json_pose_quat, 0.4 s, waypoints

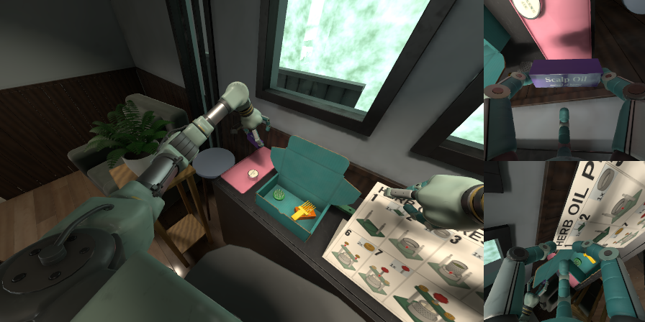R 468 -198 291, 64 9 -77, -73 40 -56, 30, tips 0 -23 147, 20 11 146, -20 11 146. L 703 258 188, 40 -26 -88, 12 96 -23, 94, tips 0 64 146, 48 -31 146, -39 -22 146. Base. Head 27 42. Camera 101 38 608, 65 34 -68, 46 -89 0
{"right": {"position": [0.468, -0.198, 0.291], "rotation": [0.308, -0.526, 0.779, -0.149], "gripper": 0.030, "thumb": [0.000, -0.023, 0.147], "index": [0.020, 0.011, 0.146], "middle": [-0.020, 0.011, 0.146]}, "left": {"position": [0.703, 0.258, 0.188], "rotation": [0.210, 0.032, 0.969, -0.128], "gripper": 0.094, "thumb": [0.000, 0.064, 0.146], "index": [0.048, -0.031, 0.146], "middle": [-0.039, -0.022, 0.146]}, "base": [0.000, 0.000, 0.000], "head": [0.478, 0.739]}

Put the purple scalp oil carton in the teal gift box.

{"right": {"thumb": [0.000, -0.023, 0.146], "index": [0.020, 0.012, 0.146]}, "left": {"position": [0.636, 0.229, 0.271], "rotation": [0.185, 0.191, 0.953, -0.142], "gripper": 0.084, "thumb": [0.000, 0.060, 0.146], "index": [0.045, -0.025, 0.147], "middle": [-0.044, -0.025, 0.146]}}
